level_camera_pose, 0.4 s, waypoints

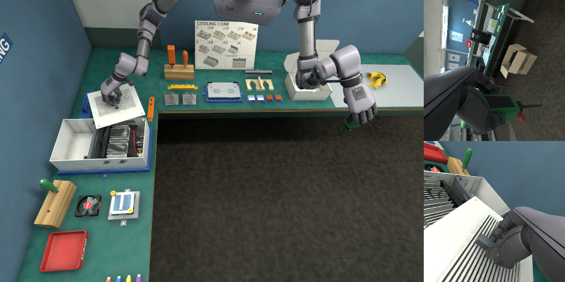R -417 882 776, -1 100 -1, -87 -1 -49, 9, tips 16 34 124, 21 59 126, 5 58 125, -12 58 121, -30 54 109. L 581 608 530, 57 82 5, -9 0 100, 35, tips 14 -22 124, 23 -72 126, 5 -72 125, -13 -72 121, -33 -68 109. Base. Camera 1067, 7 84 54, 100 -8 0
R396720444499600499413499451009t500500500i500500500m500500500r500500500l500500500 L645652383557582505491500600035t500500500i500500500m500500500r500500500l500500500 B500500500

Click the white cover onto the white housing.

R401721427500600499444499417000t509548469i497469483m500485493r501492497l500501500 L645652382557582505491500600020t506448472i498530489m500517495r501507498l496502500
